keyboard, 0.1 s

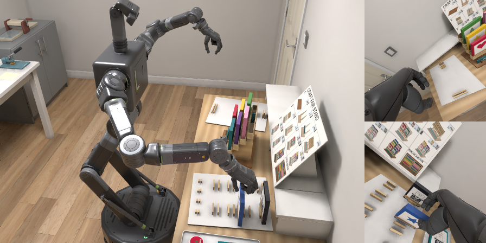R 225 965 926, 0 100 0, 99 0 -13, 28, tips 15 25 124, 24 68 125, 6 68 125, -10 40 66, -22 39 59. L 163 768 1806, 0 100 0, -98 0 18, 28, tips 15 -25 124, 23 -68 125, 6 -68 125, -10 -40 66, -21 -39 59. Base. Camera 1128, -1 57 82, 100 1 0

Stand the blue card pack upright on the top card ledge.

R> f6
